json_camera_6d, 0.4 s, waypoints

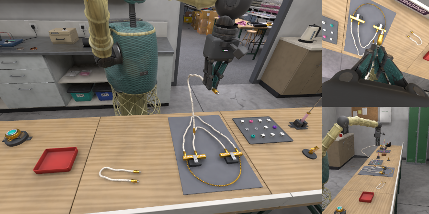R 170 -85 517, -4 78 63, -98 7 -16, 7. Base. Camera 625, 2 -79 -61
{"arm": {"position": [0.170, -0.085, 0.517], "rotation": [0.169, 0.625, -0.762, -0.985, 0.074, -0.157], "gripper": 0.007}, "base": [0.000, 0.000, 0.000]}

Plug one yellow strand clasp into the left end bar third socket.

{"arm": {"position": [0.227, -0.050, 0.539], "rotation": [0.105, 0.612, -0.784, -0.994, 0.035, -0.106], "gripper": 0.000}, "base": [0.000, 0.000, 0.000]}
